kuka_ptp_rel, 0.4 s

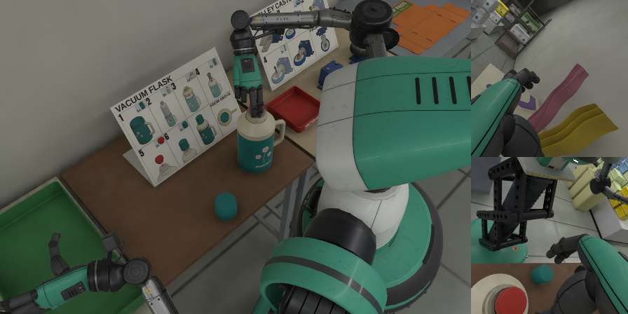R joints 116 70 -115 96 -46 95 78, 376 -302 312, 0 0 -100, -59 81 0, 82, tips 15 -2 124, 24 96 125, 6 95 125, -10 40 66, -22 39 60. L joints 6 37 -5 124 -38 -65 144, 540 379 404, 100 1 -3, 0 -99 -15, 96, tips 15 37 106, 21 -129 107, 4 -130 108, -12 -131 105, -31 -125 83. Torso joints 356. Base. Camera 22 471 1130, 29 -55 -78, -89 -46 -2

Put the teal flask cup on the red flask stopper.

R: PTP_REL {A1 -5.00, A2 -18.68, A3 1.19, A4 -0.08, A5 -2.35, A6 4.94, A7 -20.10}
R: GRIP(83.6)
L: PTP_REL {A1 0.18, A2 0.02, A3 -0.05, A4 0.36, A5 0.11, A6 -0.32, A7 -0.33}
SET_torso({t1 -1.4})
